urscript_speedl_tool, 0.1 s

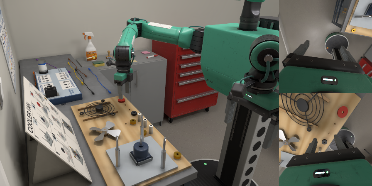R -74 494 989, 0 100 0, 42 0 91, 61. L 284 342 474, 0 100 0, -45 0 89, 110. Base. Camera 605, 0 44 90, 100 -1 0

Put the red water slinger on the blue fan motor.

speedl(in_tool([0.139, 0.160, 0.083, 0.03, -0.05, 0.54]), a=5) # right
rq_move(114) # right
speedl(in_tool([0.000, 0.000, 0.000, 0.00, 0.00, 0.00]), a=5) # left
rq_move(0) # left
set_base([0.000, 0.000, 0.00])
